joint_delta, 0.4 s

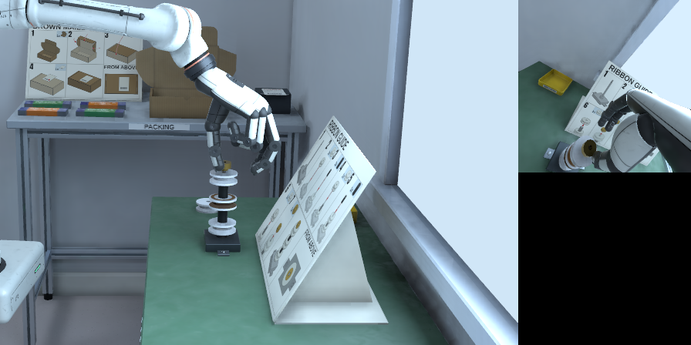R joints 9 0 95 -11 56 -22, 641 -57 182, -1 0 -100, 100 -6 -1, 50, tips 16 27 177, 34 98 178, 9 99 178, -14 57 93, -30 56 85. Torso joints 361. Camera 697 -1702 621, -1 96 -27, 100 2 4

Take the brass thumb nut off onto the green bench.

R461517480468500552489t505512499m500501500r500500500l500500500
